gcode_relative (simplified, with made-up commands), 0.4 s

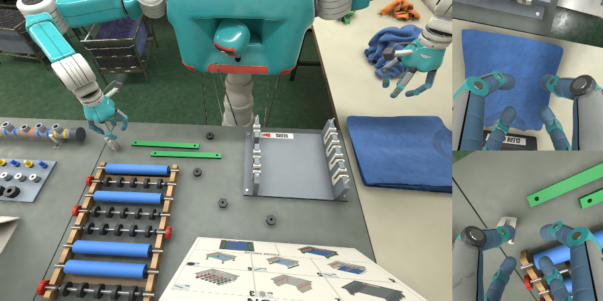R 405 -372 871, 1 0 -100, 92 38 1, 41, tips 0 -27 124, 27 0 123, 0 27 124, -28 0 123. L 305 440 1001, 1 0 -100, -54 -84 0, 42, tips 0 27 123, 27 0 123, 0 -28 123, -27 0 123. Base. Camera 823 50 1417, -56 -8 -83, -11 99 -3

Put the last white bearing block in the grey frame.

T1 G91 G1 X-3.2 Y-33.6 Z-1.4 A0.2 B0.0 C-3.6 S41.0
T2 G91 G1 X-0.3 Y0.0 Z0.1
